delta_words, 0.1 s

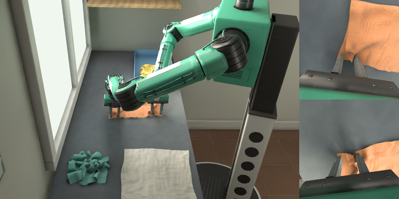R 71 984 1356, -2 100 1, -99 -2 -11, 37. L -154 987 1323, -5 100 -1, 99 5 12, 28. Base. Camera 1782, 2 55 83, 100 -3 0

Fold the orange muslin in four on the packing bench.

R right 3 down 2 tipaway 0 open 3 L left 3 down 1 near 1 tipaway 0 open 2 B500500500
